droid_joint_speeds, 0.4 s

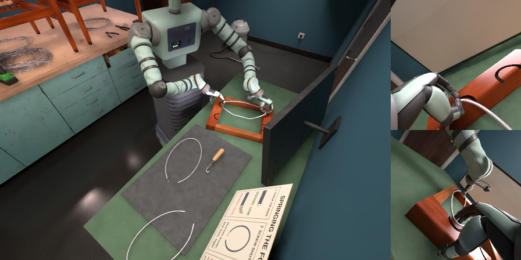R joints 63 23 -95 109 19 -77 111, 372 83 42, 22 17 -96, 78 56 28, 59, tips 13 4 104, 18 75 105, 3 76 105. L joints 44 41 -49 82 24 -74 118, 622 263 53, 34 -7 -94, -78 -58 -24, 0, tips 14 -33 91, 16 -43 93, 5 -38 52. Torso joints 263. Base. Camera 1043 -569 834, -53 38 -76, 57 82 1

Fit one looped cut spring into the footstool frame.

[0.02, -0.01, 0.00, -0.02, 0.04, 0.00, -0.02, 0.30, 0.000, 0.000, 0.000, 0.000, 0.000, 0.000, 0.000, -0.003, 0.000, 0.01, -0.01, 0.00, -0.03, -0.01, 0.02, -0.01, 1.00, 0.000, 0.000, 0.000, 0.000, 0.000, 0.000, 0.000, 0.000, 0.000, 0.000, 0.000, 0.000, 0.000]
